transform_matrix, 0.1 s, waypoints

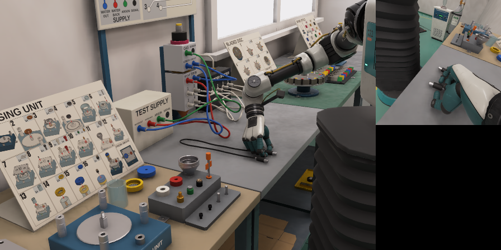R 236 -356 -4, -36 17 -91, 43 90 0, 12, tips 17 28 106, 17 67 107, 6 43 74, -10 40 66, -22 39 59. Base. Camera 429 850 548, 5 -94 -34, -100 -4 -4
matrix: -0.826 0.431 -0.364 0.236 0.394 0.902 0.174 -0.356 0.404 0.000 -0.915 -0.004; gripper: 0.012; thumb: 0.017 0.028 0.106; index: 0.017 0.067 0.107; middle: 0.006 0.043 0.074; ring: -0.010 0.040 0.066; little: -0.022 0.039 0.059
base: 0.000 0.000 0.000

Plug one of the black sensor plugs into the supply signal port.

matrix: -0.825 0.431 -0.365 0.236 0.394 0.902 0.174 -0.357 0.404 0.000 -0.915 -0.004; gripper: 0.006; thumb: 0.017 0.032 0.107; index: 0.017 0.063 0.108; little: -0.021 0.039 0.059
